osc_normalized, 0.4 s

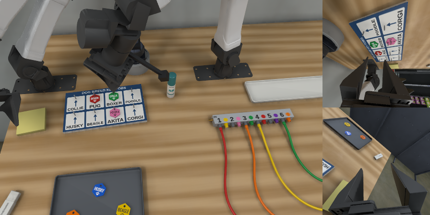R 278 -326 936, 87 23 -44, 48 -63 61, 75. L 163 -52 916, -19 -44 -88, 90 -43 2, 42. Camera 588 17 1405, -56 7 -82, 11 99 2

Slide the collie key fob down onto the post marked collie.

[0.000, 0.000, 0.000, 0.000, 0.000, 0.000, -1.00, -0.058, -0.033, -0.022, 0.026, -0.008, -0.056, -0.12]
